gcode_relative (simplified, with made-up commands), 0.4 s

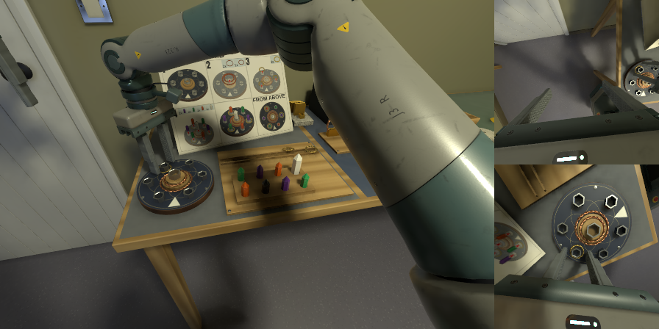R 617 114 28, 0 0 -100, -80 60 0, 47. L 639 405 214, 0 0 -100, 0 -100 0, 128. Base. Head -12 38. Camera 140 -16 368, 77 -17 -62, -21 -98 0

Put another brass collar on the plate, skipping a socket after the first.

T1 G91 G1 X0.6 Y-56.0 Z53.7 A-0.1 B0.0 C5.2 S47.4
